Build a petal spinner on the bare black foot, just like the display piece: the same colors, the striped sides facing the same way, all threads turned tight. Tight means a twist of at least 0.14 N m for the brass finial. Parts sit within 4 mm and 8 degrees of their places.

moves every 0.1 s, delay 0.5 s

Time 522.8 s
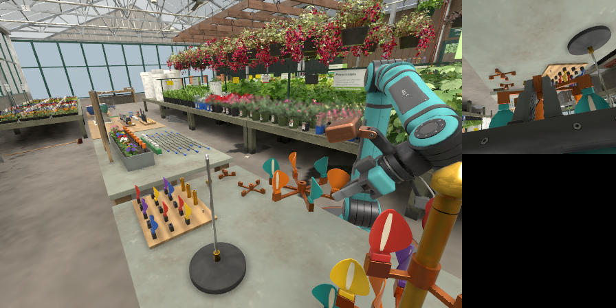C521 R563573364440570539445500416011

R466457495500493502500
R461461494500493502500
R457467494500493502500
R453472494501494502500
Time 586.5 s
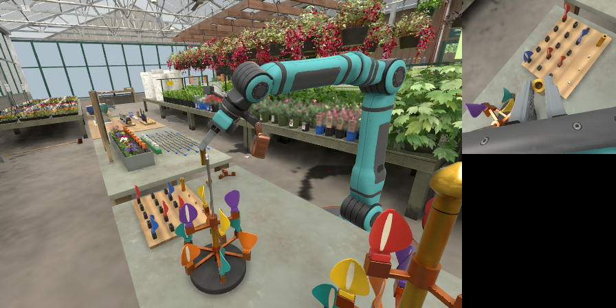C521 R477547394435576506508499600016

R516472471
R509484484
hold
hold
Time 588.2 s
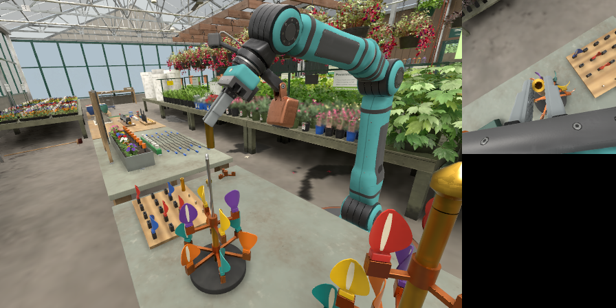C521 R485524360436576485476500597016

R501530500
R501540500
R501548500
R502553501
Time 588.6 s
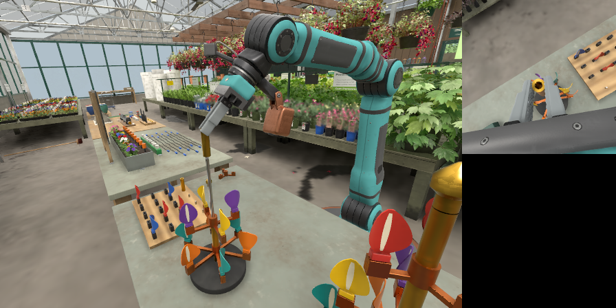C521 R484528359436575484476500597016

R502553501
R502547501
R502539500
R502528500
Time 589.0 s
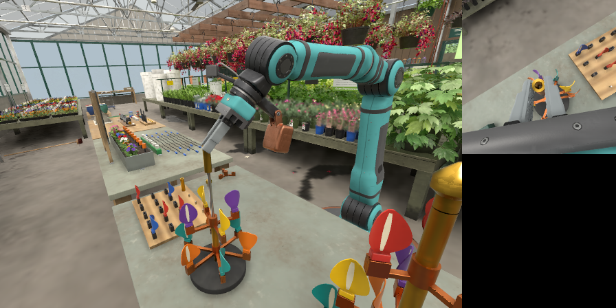C521 R483540359436575485476500597016

R501519500
R502509501
hold
R502499501
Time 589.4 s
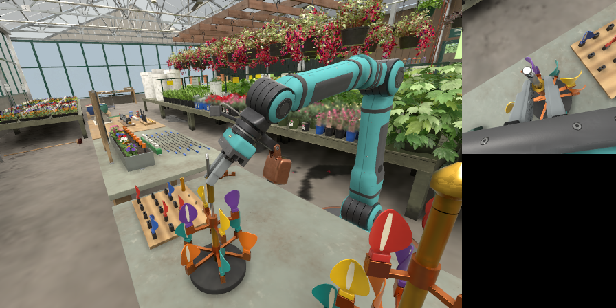C521 R483560359436575484476500597016

R501499500
hold
hold
hold
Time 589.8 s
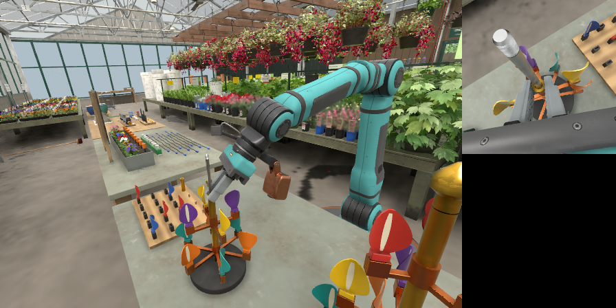C521 R483569359436575484476500597016

R501500500500500500513
hold
hold
hold
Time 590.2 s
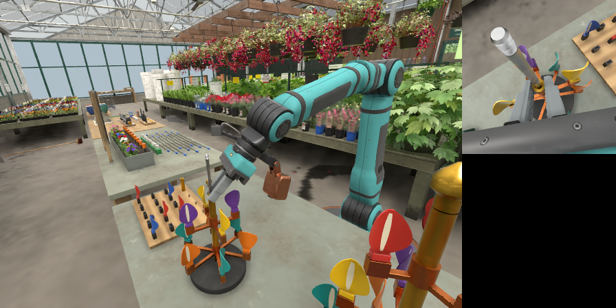C521 R484569359436575484476500597016

R504496501
R511490503
R518482504
R523474505
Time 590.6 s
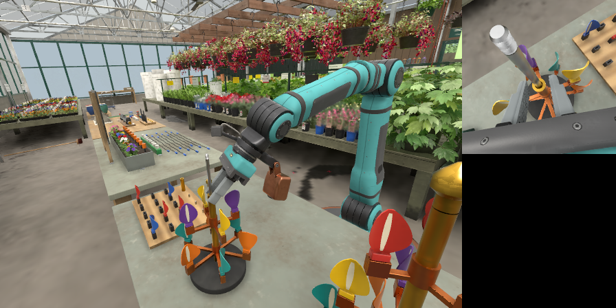C521 R483570359436575484476500597029

R521472507500501499500
R509479515500503498500
R495489525500506496500
R483502540500512493500
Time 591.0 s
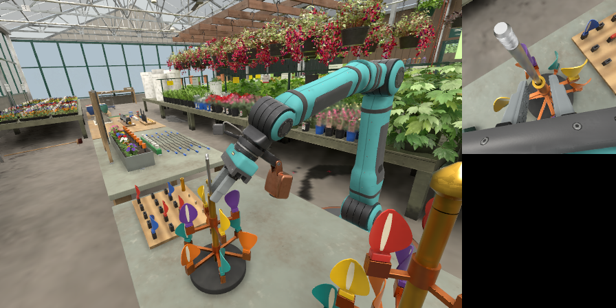C521 R486568359436575485476500597029

R477511553500518489500
R474515560499524486500
R472517560498528484500
R468518557496530483500
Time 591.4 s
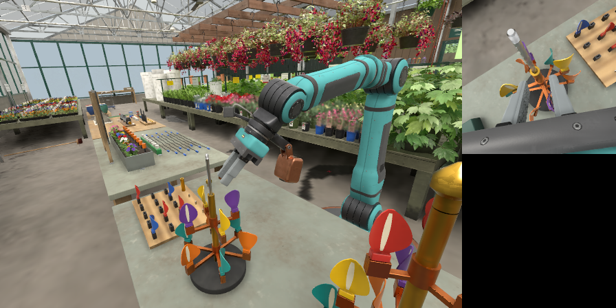C521 R491559364437576486478500598029

R462519552495531483500
R456518545493531484500
R451518537492531484500
R447518528490531486500
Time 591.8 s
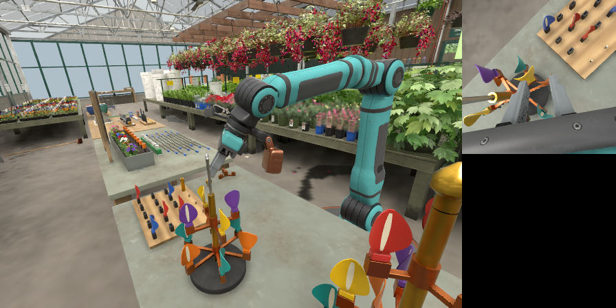C521 R481564383448585500503502600029

R445520522489530487500
R446525517488528490500
R450532514489525492500
R460542511491518495500
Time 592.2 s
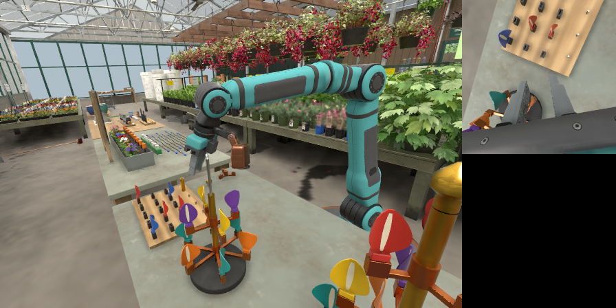C521 R465571401470595510542504591029

R471546508494512497500
R485541504497506499500
R494529501
R500514501
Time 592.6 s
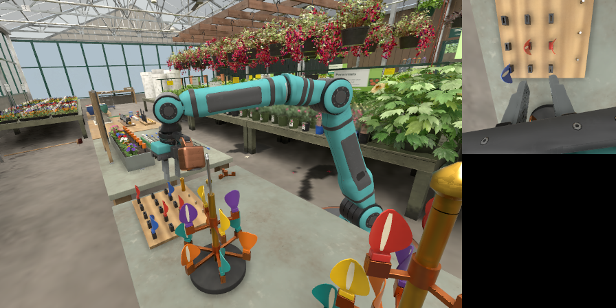C521 R444580408490599503574505567029

R501504501
hold
hold
R500506501
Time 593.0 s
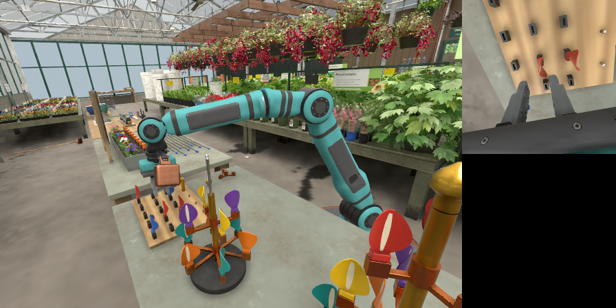C521 R433596410495600497584505554029

R500515501
R500526501
R500532501
R501531501
R501527500
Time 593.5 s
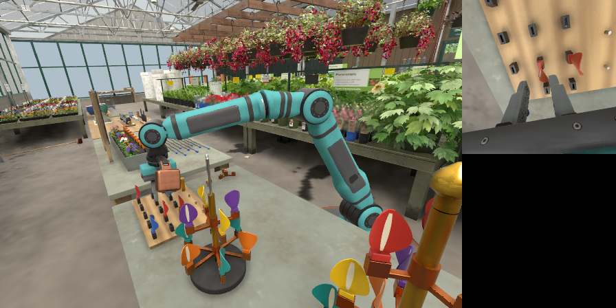C521 R433599410495600497584506555029

R501519500
R502513500
R501506500
R501501500500500500470
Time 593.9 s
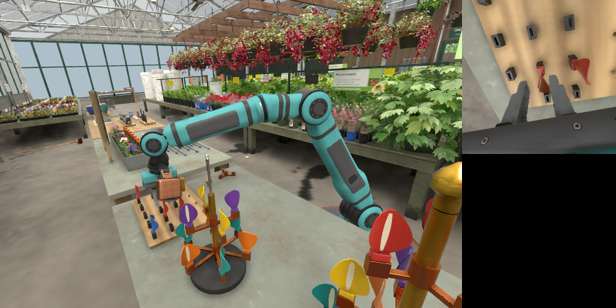C521 R433608410495600497584506555029

hold
hold
hold
R502497500
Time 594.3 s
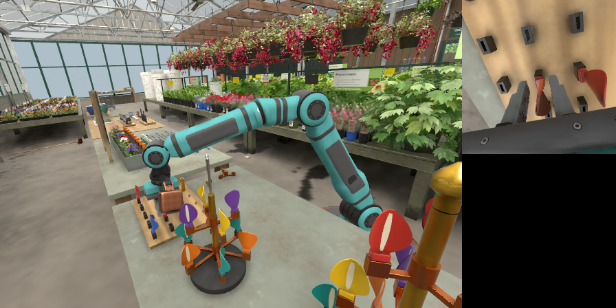C521 R433617411495600497584506555029

R502490500
R502481501
R503471504500501500500
R506464510500502500500
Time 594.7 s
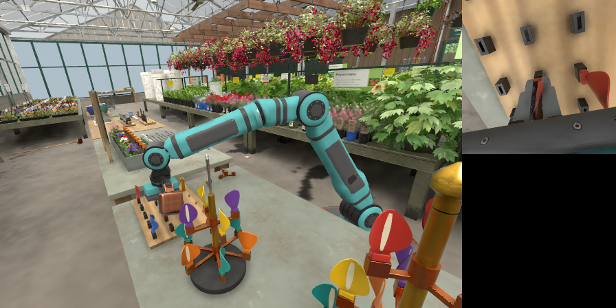C521 R433618410495600497584505555009

R516465525500507500500
R526471540500512500500
R533481553500520500500
R536490559500526500500
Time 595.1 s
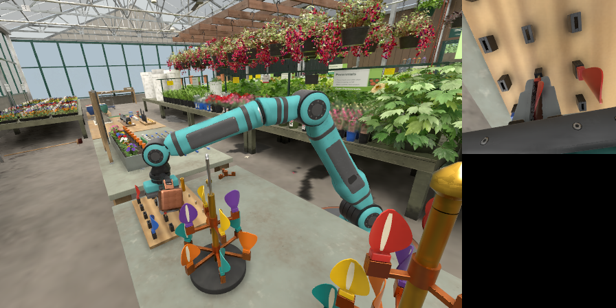C521 R433614411495600497584506555009

R538498561500531500500
R539501561500533500500
R538502561500533500500
R538503561501533500500
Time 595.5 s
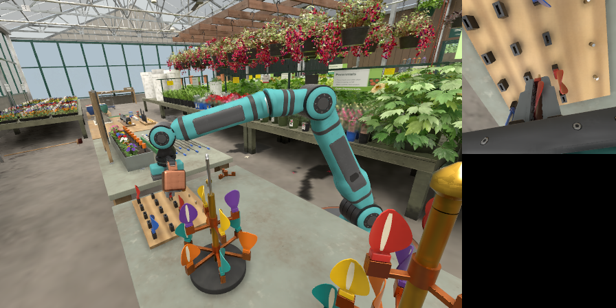C521 R439602422495600497589506545009

R538504561501534500500
R539504561501534500500
R539504561500532500500
R538505561501529500500
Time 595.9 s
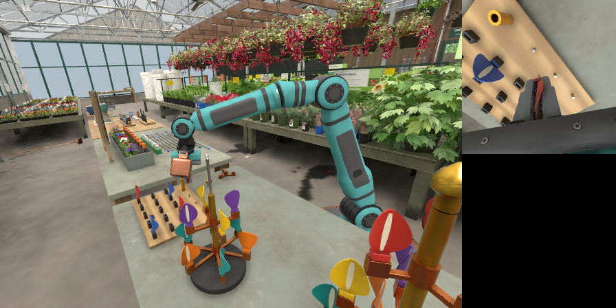C521 R452602445494600499600506505009

R537507559501522500500
R534510555501516500500
R526513542
R517515527501503500500
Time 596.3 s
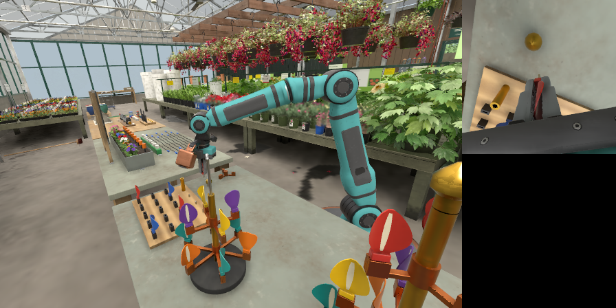C521 R465604469495600502592506461009

R509511513
hold
R502499501500500500500
hold
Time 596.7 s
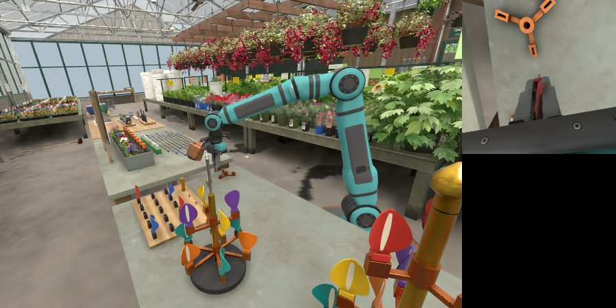C521 R478607491495600503578506437009

hold
R501504501
R501510502
R501513501
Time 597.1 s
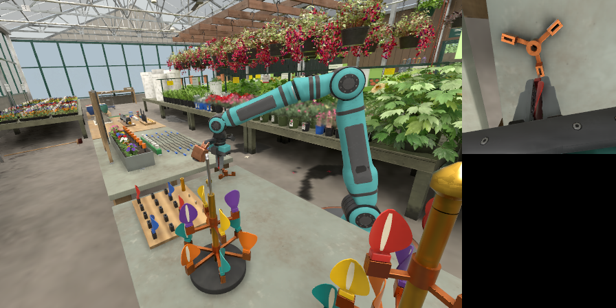C521 R480611496495600504577506437009

R502512500
R502510500
R501510501
R501511500
R501510500
